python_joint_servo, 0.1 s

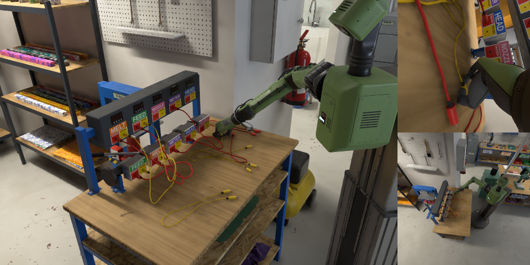R joints -37 72 80 -11 41, 356 -645 1, 10 -55 -83, 99 17 1, 8, tips 18 30 107, 18 60 108, 7 46 62, -10 43 56. Torso joints 793. Base. Camera 624 887 855, -9 -88 -47, -99 12 -3
arm.servo_j([-0.646, 1.256, 1.399, -0.198, 0.716])
arm.gripper.move(0.008)
arm.move_thumb(0.018, 0.030, 0.107)
arm.move_index(0.018, 0.060, 0.108)
arm.move_middle(0.007, 0.046, 0.062)
arm.move_ring(-0.010, 0.043, 0.056)
torso.move(0.793)
base.move(0.000, 0.000, 0.000)

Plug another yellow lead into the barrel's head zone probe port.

arm.servo_j([-0.645, 1.254, 1.398, -0.197, 0.714])
arm.gripper.move(0.011)
arm.move_thumb(0.018, 0.028, 0.107)
arm.move_index(0.017, 0.065, 0.107)
arm.move_middle(0.007, 0.043, 0.069)
arm.move_ring(-0.010, 0.041, 0.063)
